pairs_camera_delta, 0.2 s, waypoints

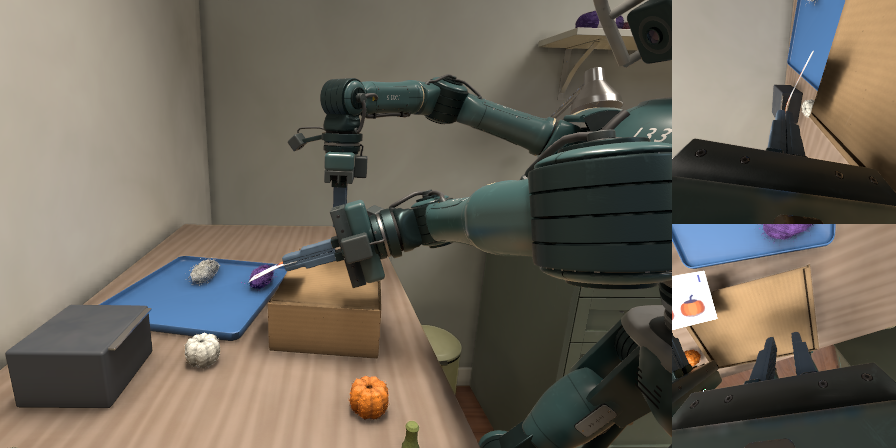R 7 -10 727, -3 96 26, 9 -26 96, 23. L -62 53 573, -96 28 8, 29 95 13, 0. Base. Camera 337, 2 -97 -26

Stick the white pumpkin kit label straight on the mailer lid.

R: position x=+0 y=+0 z=+0 | L: position x=+43 y=-4 z=+29 rotation rx=+2.6 ry=+1.2 rz=+1.5 | base forward=+0 left=+0 turn_left=+0.0
